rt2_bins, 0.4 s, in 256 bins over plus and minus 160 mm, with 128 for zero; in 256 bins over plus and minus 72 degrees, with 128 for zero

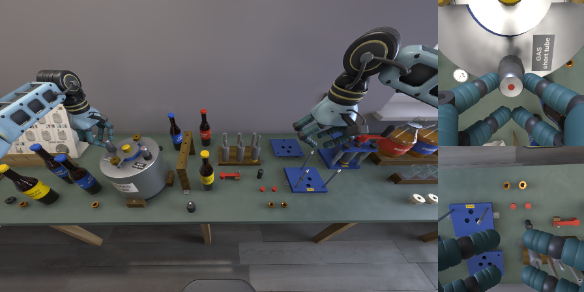R 436 -260 1072, 0 0 -100, 2 100 0, 16, tips 18 -16 109, 19 17 109, -19 16 109, -19 -16 109. L 567 444 964, 0 0 -100, -96 27 0, 19, tips 19 17 131, 19 -17 131, -19 -7 128, -19 8 128. Base. Head 0 45. Camera 135 0 1368, 70 0 -71, 0 -100 0

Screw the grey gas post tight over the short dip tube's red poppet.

0 128 128 128 128 128 128 216 128 128 128 128 128 128 128 128 128 128 128 128 133 125 128 128 128 92 249 128 127 128 128 131 127 128 130 127 128 126 128 128 128 128 128 128
